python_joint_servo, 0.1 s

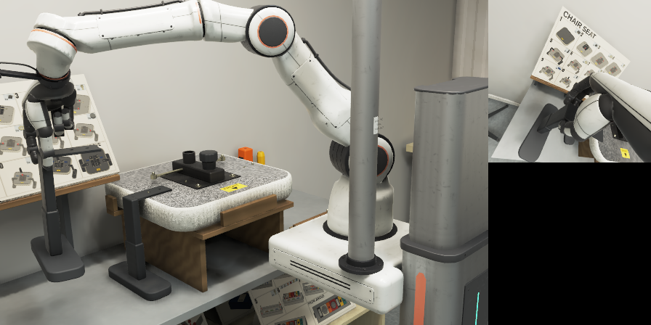R joints -61 31 64 -63 90 54, 497 551 434, 0 2 -100, 98 -22 0, 43, tips 22 34 177, 35 98 178, 9 99 178, -15 61 79, -31 59 72. Torso joints 542. Base. Camera -692 1026 748, 72 -64 -27, -67 -74 -3
arm.servo_j([-1.072, 0.543, 1.118, -1.098, 1.568, 0.949])
arm.gripper.move(0.043)
arm.move_thumb(0.022, 0.034, 0.177)
arm.move_index(0.035, 0.098, 0.178)
arm.move_middle(0.009, 0.099, 0.178)
arm.move_ring(-0.015, 0.061, 0.079)
arm.move_little(-0.031, 0.059, 0.072)
torso.move(0.542)
base.move(0.000, 0.000, 0.000)

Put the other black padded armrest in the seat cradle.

arm.servo_j([-1.061, 0.475, 1.116, -1.159, 1.723, 0.891])
arm.gripper.move(0.029)
arm.move_thumb(0.025, 0.074, 0.163)
arm.move_index(0.032, 0.077, 0.172)
arm.move_middle(0.008, 0.079, 0.171)
arm.move_little(-0.030, 0.059, 0.072)
